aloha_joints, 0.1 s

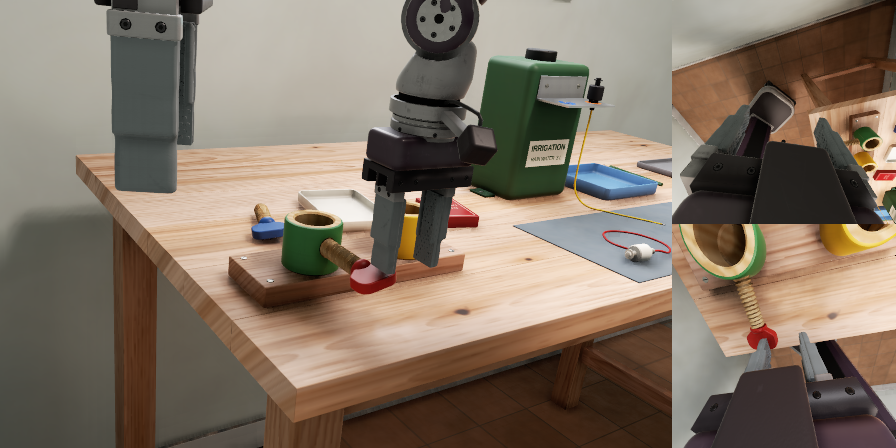R joints -12 36 42 92 1 9 47, 391 -118 931, 0 1 -100, -59 -81 -1, 42. L joints -2 31 18 96 0 36 31, 470 175 1079, 0 0 -100, 48 -88 -1, 94. Torso joints 866. Camera 249 486 1172, 32 -89 -33, -92 -37 10
[-0.034, 0.536, 0.317, 1.670, -0.006, 0.621, 0.539, 1.00, -0.210, 0.627, 0.742, 1.603, 0.025, 0.164, 0.813, 0.45, 0.866]

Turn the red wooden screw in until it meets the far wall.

[-0.034, 0.535, 0.317, 1.671, -0.006, 0.621, 0.540, 1.00, -0.258, 0.655, 0.697, 1.551, 0.008, 0.234, 0.878, 0.45, 0.866]
